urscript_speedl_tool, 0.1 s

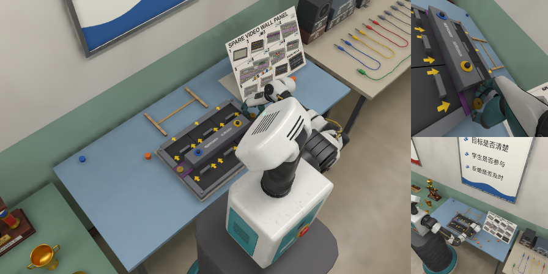R 199 1311 1021, 1 100 0, -97 0 24, 30, tips 15 24 124, 24 69 125, 6 69 125, -10 40 66, -21 39 60. Base. Camera 1367, -1 82 57, 100 1 0

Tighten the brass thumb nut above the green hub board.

speedl(in_tool([0.000, 0.000, 0.000, 0.02, 0.00, -0.03]), a=5)
rq_move(175)
set_thumb([0.000, 0.000, 0.000])
set_index([0.000, 0.000, 0.000])
set_middle([0.000, 0.000, 0.000])
set_ring([0.000, 0.000, 0.000])
set_little([0.000, 0.000, 0.000])
set_base([0.000, 0.000, 0.00])
